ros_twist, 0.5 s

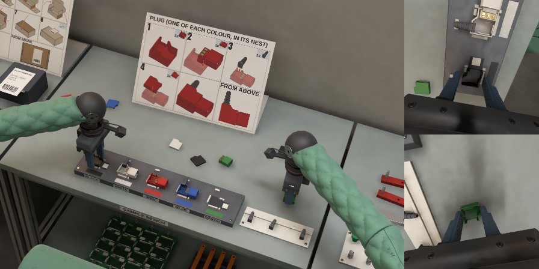R 807 -279 19, 0 0 -100, 100 7 0, 35. L 697 295 39, 0 0 -100, -100 5 0, 45. Base. Camera -426 -402 1532, 65 21 -73, 36 -93 5

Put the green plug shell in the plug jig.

right_twist: {linear: {x: 0.000, y: 0.000, z: 0.010}, angular: {x: 0.00, y: 0.00, z: 0.00}}
right_gripper: {position: 0.023}
left_twist: {linear: {x: 0.041, y: -0.043, z: 0.103}, angular: {x: 0.00, y: 0.00, z: -0.01}}
left_gripper: {position: 0.045}
cmd_vel: {linear: {x: 0.000, y: 0.000}, angular: {z: -0.002}}
